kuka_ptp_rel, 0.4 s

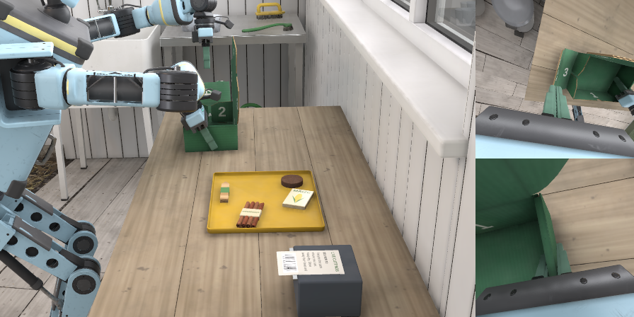R joints 120 24 -103 110 58 -83 103, 525 -82 21, 43 -9 -90, -20 -98 0, 9. L joints 121 43 -74 80 98 -99 28, 586 259 170, -4 -22 -97, -18 -96 22, 0. Torso joints 331. Base. Camera 204 -1667 669, 22 89 -40, 97 -25 -3

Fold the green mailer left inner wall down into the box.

R: PTP_REL {A1 -0.02, A2 0.09, A3 -0.01, A4 0.32, A5 -0.30, A6 -0.08, A7 0.44}
R: GRIP(7.6)
L: PTP_REL {A1 -9.47, A2 3.92, A3 2.73, A4 -8.13, A5 7.68, A6 6.79, A7 -13.69}
L: GRIP(58.0)
